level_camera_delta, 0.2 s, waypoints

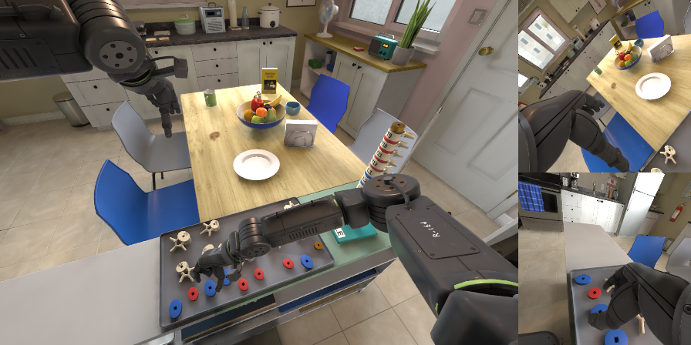R -132 580 182, -16 89 -42, -93 1 37, 29, tips 13 10 105, 13 68 105, 5 37 62, -8 34 56, -18 33 50. L -188 228 398, 0 100 0, 14 0 -99, 81, tips 13 10 103, 18 -89 104, 3 -90 105, -11 -90 102, -24 -88 86. Base. Head -8 44. Camera 663, 0 70 72, 100 0 0

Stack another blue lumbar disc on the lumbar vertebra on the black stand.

R433511495501490501501t500500500i500500500m500500500r500500500l500500500 L499500500500500500500 B500500500 E500500
